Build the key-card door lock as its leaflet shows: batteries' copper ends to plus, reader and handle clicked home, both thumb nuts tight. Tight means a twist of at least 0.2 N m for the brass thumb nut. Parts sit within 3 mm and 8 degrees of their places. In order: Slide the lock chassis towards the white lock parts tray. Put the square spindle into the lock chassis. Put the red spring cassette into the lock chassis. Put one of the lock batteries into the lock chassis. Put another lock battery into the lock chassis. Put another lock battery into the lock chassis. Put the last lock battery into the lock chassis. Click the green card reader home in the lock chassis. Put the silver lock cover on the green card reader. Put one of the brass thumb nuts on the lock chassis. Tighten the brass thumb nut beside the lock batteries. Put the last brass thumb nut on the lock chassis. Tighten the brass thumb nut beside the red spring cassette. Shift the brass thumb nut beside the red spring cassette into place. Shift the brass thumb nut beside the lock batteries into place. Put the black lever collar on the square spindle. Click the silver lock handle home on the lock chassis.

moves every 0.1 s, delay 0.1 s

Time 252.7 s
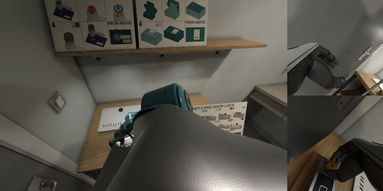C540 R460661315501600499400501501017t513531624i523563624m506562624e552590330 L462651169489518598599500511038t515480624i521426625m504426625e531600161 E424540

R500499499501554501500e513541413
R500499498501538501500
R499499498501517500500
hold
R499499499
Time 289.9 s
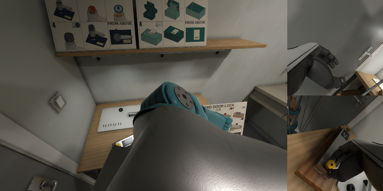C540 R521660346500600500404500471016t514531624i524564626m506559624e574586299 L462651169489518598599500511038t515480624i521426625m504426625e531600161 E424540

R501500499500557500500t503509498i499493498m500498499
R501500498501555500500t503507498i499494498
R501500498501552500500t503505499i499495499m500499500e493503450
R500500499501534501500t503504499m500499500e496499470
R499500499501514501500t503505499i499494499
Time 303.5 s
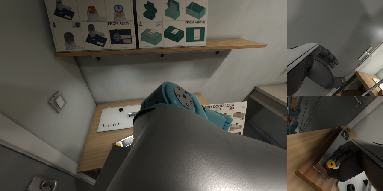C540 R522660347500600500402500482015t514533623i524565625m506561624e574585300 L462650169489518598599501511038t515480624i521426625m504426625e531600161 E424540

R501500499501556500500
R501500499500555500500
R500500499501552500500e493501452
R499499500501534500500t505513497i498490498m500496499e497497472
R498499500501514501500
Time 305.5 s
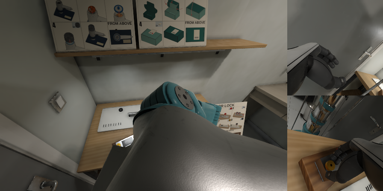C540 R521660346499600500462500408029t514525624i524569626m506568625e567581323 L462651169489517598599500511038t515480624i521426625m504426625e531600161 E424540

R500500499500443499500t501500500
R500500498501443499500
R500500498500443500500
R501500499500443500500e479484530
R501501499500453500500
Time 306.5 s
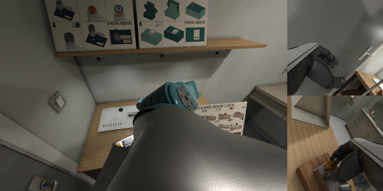C540 R521660345500600500576500435029t515524624i524569626m506569625e554572343 L462651169489517598599500511038t515480624i521426625m504426625e531600161 E424540

R499500500500505500500t500505500i500494500m500495500
R500500500500512500500t500505500m500495500
R500500500500521500500t500501500i500499500m500499500
R499500501500535500500t500503499i499498499m500499499
R499500501500548500500t501508497i499496498m500498498
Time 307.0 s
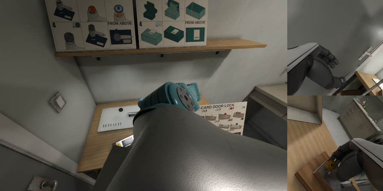C540 R521660345500600500545500411021t515529624i524566626m506564625e557574340 L463651169489517598599500511038t515480624i521426625m504426625e531600161 E424540

R499500502500555500500t501510497i499494498m500496498
R500501502500557500500t501510497i499494498m500496498
R501500501500557500500t502510497i499493498m500497499
R501500501500556500500t502511497m500497499
R501500501500556501500t503512497i499492498m500497499
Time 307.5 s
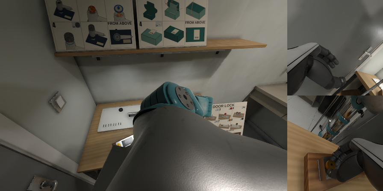C540 R521660346500600500456500410016t514532623i524565625m506561623e568581322 L462651169489518598599501511038t515480624i521426625m504426625e531600161 E424540

R501500501500556501500
R501500500500557500500i498492498m500497499e513514442
R501500500500557500500t504512497i498491498m500496499
R501500499501556500500
R501500499501556500500
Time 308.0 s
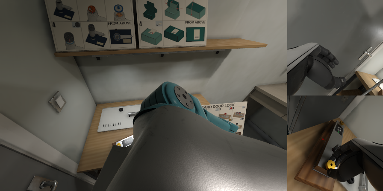C540 R522660347500600500400500492015t514532624i524564625m506560624e574586293 L462650169489517598599500511038t515480624i521426625m504426625e531600161 E424540

R501500499501555500500
R500500499501552500500e491504451
R499500499501534500500e495500471
R498500500501514501500
Rt503511497i498492498m500498500
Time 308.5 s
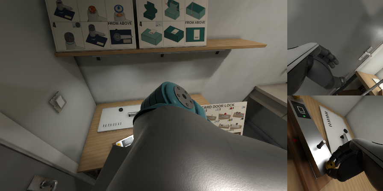C540 R522660346500600500419500559015t515531624i524564625m506560624e572587274 L463650169489517598599500511038t515480624i521426625m504426625e531600162 E424540

Rt503509497i499494498m500499500
Rt503510497
R499500500500495500500t502506499i499496499
R498499500500487500500t500501500i500499500m500500499
R498499500500474499500t500499500i500501500m500501500
R498500501500458499500t500499500i500502500m500502500e514485549
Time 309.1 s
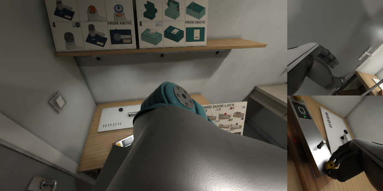C540 R522660346500600501410500543018t515529624i524564626m506560624e576584280 L462650169489517598599500511038t515480624i521426625m504426625e531600162 E424540

R498500501500447500500t500499499i500503500m500503500e505492555
R498500501499443500500t500498500i500503500m500503500e491508548
R497500500499442500500t500497500i500503500m500504500e485512547
R497499499500442500500m500504501
R499499499500442500500m500504501
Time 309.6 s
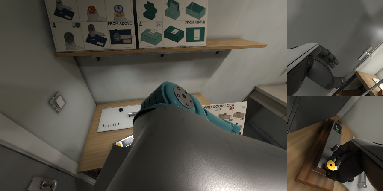C540 R521660346499600500410500457025t515526624i524569626m506564624e573585306 L463650169489517598599500511038t515480624i521426625m504426625e531600161 E424540

R499500499499442499500m500503501
R499500499499442499500t500499500m500503501
R499500499500442499500
R500500498500442499500
R501500498500442500500
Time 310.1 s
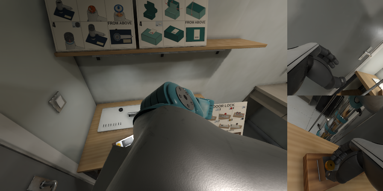C540 R521660345500600500492500400029t515525624i524570626m506569625e563579330 L463650169489517598599500511038t515480624i521426625m504426625e531600161 E424540

R501500499500443500500e479483533
R501500499500443500500
R500500499500454499500
R500501499500476500500
R500500500500493500500
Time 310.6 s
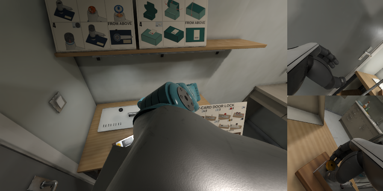C540 R521660345500600500575500434029t515525624i524570626m506569625e554573343 L463651169489517598599500511038t515480624i521426625m504426625e531600161 E424540

hold
R500500500
Rt500502500i500497500m500498500
R500500500500502500500t500505500i500494500m500495500
R500500500500505500500
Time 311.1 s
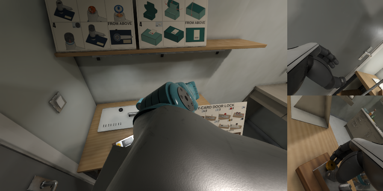C540 R521661345500600500576500435026t515526624i524567626m506567625e554573343 L462651169489517598599500511038t515480624i521426625m504426625e531600161 E424540

R500500500500511500500t500504500i499495500m500495500
R500500500500519500500t501500500i499498500m500500499
R499500501500533500500t501505499i499496499m500499499
R499500501500547500500t502509497i499495498m500497498
R499500501500555501500t502511497i499494498
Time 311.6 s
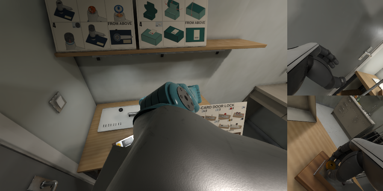C540 R521661345500600500528500404019t515530624i524565626m506563624e559576337 L462651169489518598599500511038t515480624i521426625m504426625e531600161 E424540

R499500501500557501500t501511497i499493498m500496499
R500500501500557500500t501512497i499492498m500497499
R500500501500557500500i498492497
R500500501500556500500t502514496i498490497m500496499
R500500501500556500500
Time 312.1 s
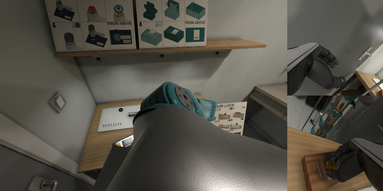C540 R521661346500600499432500426017t514530624i524564625m506561624e570582318 L462651169489517598599501511038t515480624i521426625m504426625e531600161 E424540

R500500501500556500500
R501500501501557500500e510512440
R501500500501557500500t502513497i498491498m500498500
R501500500501556501500t502514496i498490497m500498499
R501500500500555501500
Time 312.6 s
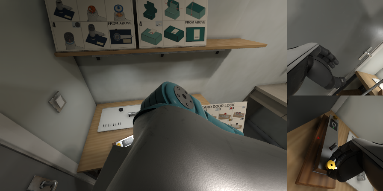C540 R522660346500600500402500520016t514530624i524564626m506560624e574587288 L462650169489517598599500511038t515480624i521426625m504426625e531600162 E424540

R501500500500554500500t503512497i499492498m500499500e491504449
R500500500500537500500t503510497i499493498e494500468
R500499500501516501500
Rt502509498m500500499
Rt502508498
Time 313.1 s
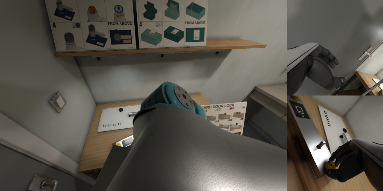C540 R522660346500600501420499559017t515530624i525564626m506560624e571588273 L462651169489517598599501511038t515480624i521426625m504426625e531600161 E424540

Ri498494498m500501500
R499500501500496500500t501505499i499496499e506495509
R499499501499488500500t500501500i500499500m500500501e514488521
R499499501499476500500t500499500i500501500
R498500500500460500500i500502500m500501500e516483549
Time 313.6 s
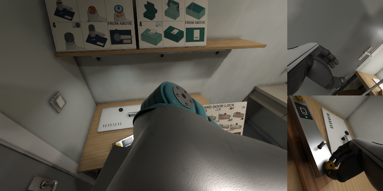C540 R522660346500600500407500538020t514528624i525564626m506561625e576584281 L462651169489517598599501511038t515480624i521426625m504426625e531600161 E424540

R498500500500448500500t500498500i500503500m500502500e505493552
R498500500500443500500t500498500i500503500m500503500e489511545
R498499500500442500500t500496500i500504500m500504500e482515544
R498499499499442500500
R499500499499442499500t500499500m500504500
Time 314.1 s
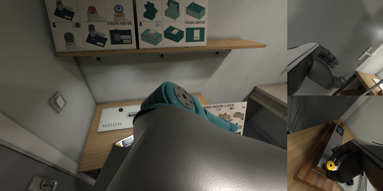C540 R521660346499600501413499450027t514525624i525569626m506565625e573585306 L462651169489517598599500511038t515480624i521426625m504426625e531600161 E424540

R499500499499442499500t501500500m500504501
R500500499500442499500
R500500498500442499500i499500500
R500500498500442499500
R500499499500442499500
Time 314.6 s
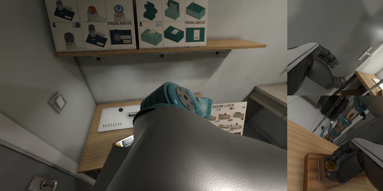C540 R520660345499600500500500400030t515525624i524570626m506569625e563580330 L462651169489517598599500511038t515480624i521426625m504426625e531600161 E424540

R500500499500443499500
R501501498500443499500e479483532
R501501498499452500500
R501500499499473500500
hold
